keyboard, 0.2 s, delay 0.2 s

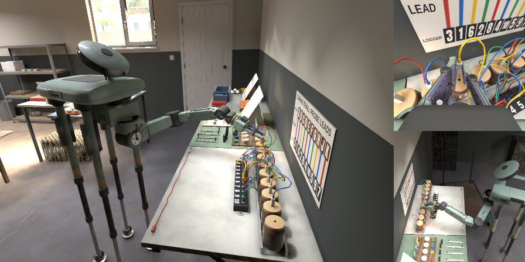R 321 497 1123, 77 41 -48, -53 0 -85, 11. Base. Camera 1501, -1 38 93, 100 3 0

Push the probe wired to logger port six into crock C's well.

> f10 x11
